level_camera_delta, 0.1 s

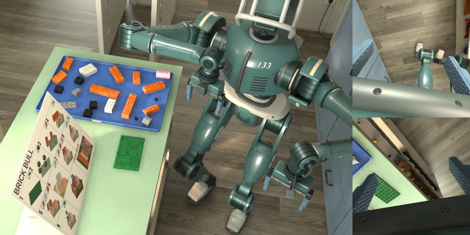R 180 1089 1074, 0 100 0, 82 0 -57, 110. L 416 1115 718, 0 100 0, -83 0 56, 110. Base. Camera 1335, 6 74 68, 100 -8 0

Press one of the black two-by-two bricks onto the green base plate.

R482500511500501500460 L500500500 B500500500
